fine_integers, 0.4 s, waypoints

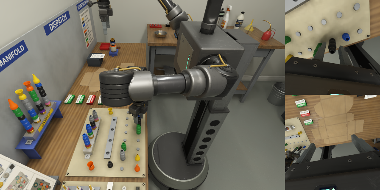R 556 -288 395, 0 0 -100, 0 -100 0, 110. L 364 154 57, 0 0 -100, -61 -79 0, 39. Base. Camera 379 734 726, -4 -76 -65, -100 4 2
55601,-28786,39505,31412,-11,-10,11000,36438,15379,5725,-29700,10167,57,3858,0,0,0

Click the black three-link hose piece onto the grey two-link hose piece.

55624,-28798,39486,31408,-9,-15,11000,36440,15406,1559,-29701,10168,17,3858,0,-1,1
